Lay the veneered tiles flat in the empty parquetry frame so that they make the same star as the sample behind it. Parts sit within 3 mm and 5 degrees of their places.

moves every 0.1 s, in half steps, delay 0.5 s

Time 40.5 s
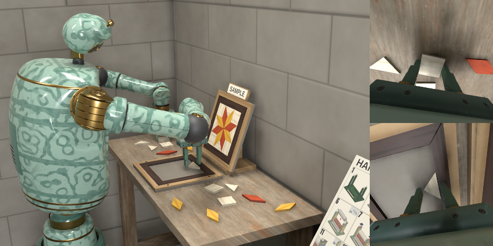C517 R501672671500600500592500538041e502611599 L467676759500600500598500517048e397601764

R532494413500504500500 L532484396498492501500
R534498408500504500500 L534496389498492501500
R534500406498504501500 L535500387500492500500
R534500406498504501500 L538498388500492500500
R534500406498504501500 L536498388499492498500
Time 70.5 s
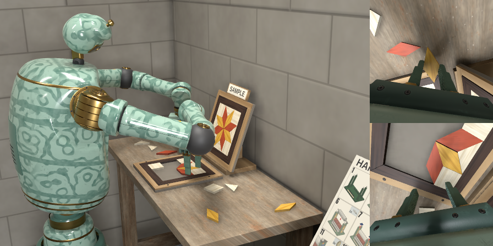C517 R503668643500600500555500584063e505612570 L489666705500600501599500484034e433602747

R528510465499514498500 L492512463498514501500
R519508475499510498500 L495508480500510500500
R509506484500506500500 L497504491500506500500
hold
hold
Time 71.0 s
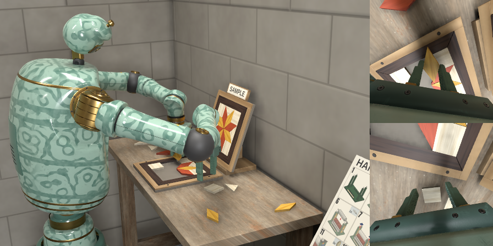C517 R514669629500600500568500573063e503612557 L484668680500600501595500468034e442605737

hold
hold
hold
R500510500500502500500 L497502497
R499520498 L494506496
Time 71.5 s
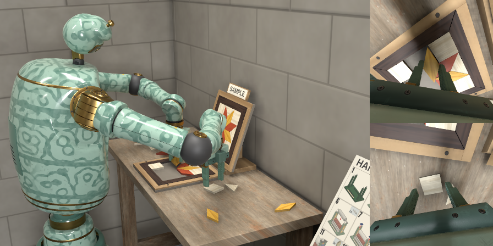C517 R518671624500600500573500568063e502612554 L483670676500600500593500462034e443606736

R499522498 L495508498
R500516500 L497506499
R500512500 L498506501502500499500
R500506500 L500506500
R497502499 L503506501
R498500501 L506504504
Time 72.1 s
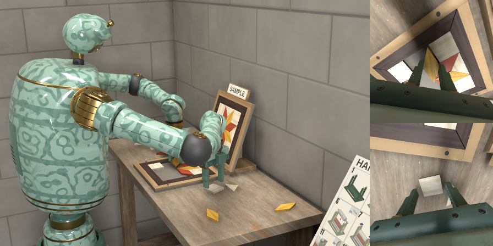C517 R518674624500600500574500568063e501614554 L483671676500600500593500462034e443606736

hold
hold
L500498500
hold
hold
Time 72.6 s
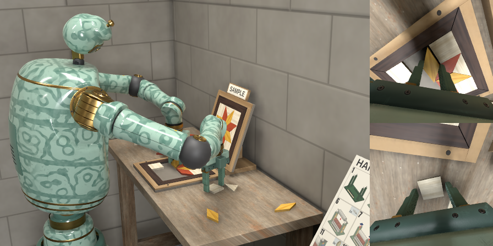C517 R518676624500600500574500568063e501615555 L483673676500600501593500462034e443607735

hold
R499500498500500500460 L500500500500500500514
R499500498500500500460 L498500501500500500508
R500498500500500500460
R500498500500500500490
R498492501500500500490 L499494498
R497480499499500498490 L499486498
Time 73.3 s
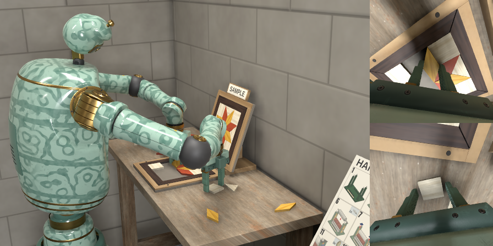C517 R518676624500600500574500568049e501615555 L484673677500600501593500462034e443607735

R492474503499502498500 L494480508500506500506
R484474508500506500500 L482482529500516500500
R471476514501508502500 L471486550500526500500
R460474518500510500500 L462490568500532500500
R451474523500512500500 L456492581500534500500
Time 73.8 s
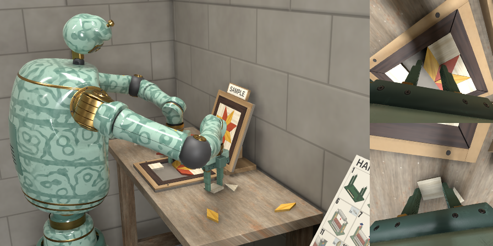C517 R518674624500600500573500568048e501614554 L483672676500600501593500462042e443606735

R443478526500512500500 L448496590500534500500
R438486528501512502500 L446498595501534502500e418470562
R436492530500512500500 L448498596501534502500
R436498530500512500500 L448498596501536502500
R436500530501510502500 L444500597500536500500
